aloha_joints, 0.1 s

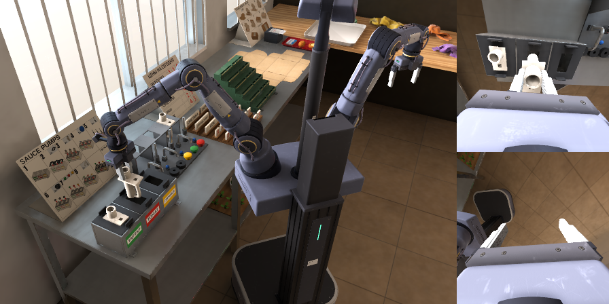R joints 42 -6 -20 87 -11 80 -62, 182 -566 377, 0 0 -100, 0 -100 0, 110. L joints 66 18 -31 78 12 69 -51, 77 674 252, 2 -5 -100, 71 -71 5, 33. Torso joints 579. Base. Camera -1102 655 1232, 75 -24 -62, -30 -95 0
[1.144, 0.311, -0.533, 1.365, 0.205, 1.213, -0.895, 0.30, 0.729, -0.097, -0.347, 1.525, -0.198, 1.400, -1.077, 1.00, 0.579, 0.000, 0.000, 0.000]

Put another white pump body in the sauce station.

[1.142, 0.312, -0.533, 1.363, 0.204, 1.214, -0.893, 0.20, 0.729, -0.097, -0.347, 1.525, -0.198, 1.399, -1.077, 1.00, 0.579, 0.000, 0.000, 0.000]
